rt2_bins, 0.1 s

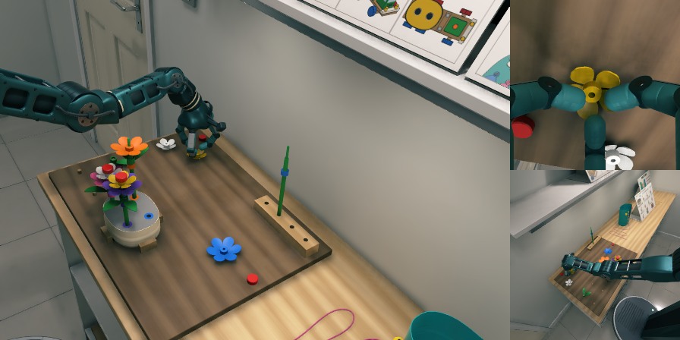R 672 131 838, -1 0 -100, -98 21 0, 19, tips 0 -18 136, 16 9 136, -15 9 136. Base. Camera 119 -850 1634, 49 62 -61, 82 -58 7

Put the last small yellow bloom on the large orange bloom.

0 128 128 123 128 128 128 222 128 128 128 128 128 128 128 128 128 128 128 128
